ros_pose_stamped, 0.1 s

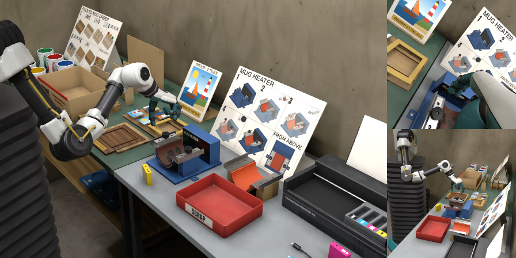R 450 -391 165, 0 1 -100, 92 -38 0, 66, tips 15 6 124, 24 85 125, 6 89 125, -10 40 66, -21 39 60. Base. Camera -768 -1303 952, 74 48 -48, 54 -84 0
pose: {position: {x: 0.4497, y: -0.3913, z: 0.1647}, orientation: {x: -0.831, y: -0.556, z: 0.000, w: 0.003}}
gripper: {position: 0.0663}
thumb: {thumb_x: 0.0152, thumb_y: 0.0056, thumb_z: 0.1243}
index: {index_x: 0.0239, index_y: 0.0851, index_z: 0.1254}
middle: {middle_x: 0.0059, middle_y: 0.0887, middle_z: 0.1254}
ring: {ring_x: -0.0102, ring_y: 0.0398, ring_z: 0.0663}
little: {little_x: -0.0211, little_y: 0.0387, little_z: 0.0601}
base: {forward: 0.0000, left: 0.0000, turn_left: 0.000}

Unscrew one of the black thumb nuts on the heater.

pose: {position: {x: 0.4509, y: -0.3919, z: 0.1532}, orientation: {x: -0.876, y: -0.482, z: 0.000, w: -0.001}}
gripper: {position: 0.0445}
thumb: {thumb_x: 0.0152, thumb_y: 0.0186, thumb_z: 0.1243}
index: {index_x: 0.0239, index_y: 0.0731, index_z: 0.1254}
middle: {middle_x: 0.0059, middle_y: 0.0767, middle_z: 0.1254}
ring: {ring_x: -0.0103, ring_y: 0.0399, ring_z: 0.0662}
little: {little_x: -0.0207, little_y: 0.0387, little_z: 0.0600}
base: {forward: 0.0000, left: 0.0001, turn_left: 0.000}
